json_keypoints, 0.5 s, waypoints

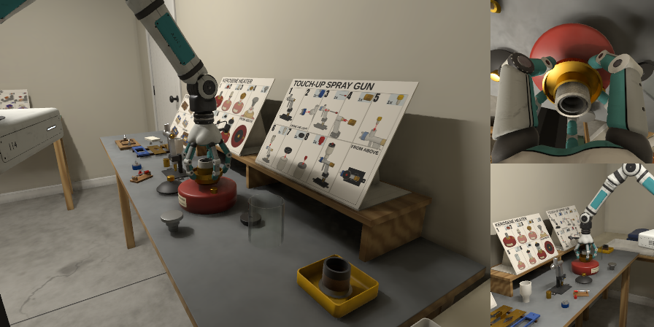R 535 233 108, 0 0 -100, -29 -96 0, 91, tips 0 -53 146, 51 -17 146, 31 44 146, -31 43 146, -50 -16 146. Camera 454 -646 402, 22 93 -30, 97 -23 -1
{"arm": {"points": [535.0, 232.6, 228.2, 551.0, 285.8, 108.3, 519.0, 179.7, 108.2], "thumb": [0.0, -52.7, 146.2], "index": [50.7, -17.0, 146.3], "middle": [31.4, 44.1, 146.2], "ring": [-31.3, 43.2, 146.5], "little": [-50.1, -16.3, 146.3]}}

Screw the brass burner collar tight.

{"arm": {"points": [535.0, 232.0, 227.8, 578.0, 268.7, 107.8, 491.9, 195.4, 107.8], "thumb": [0.0, -54.0, 146.3], "index": [51.9, -17.0, 146.4], "middle": [31.4, 45.2, 146.3], "ring": [-31.4, 44.2, 146.5], "little": [-51.2, -16.4, 146.3]}}
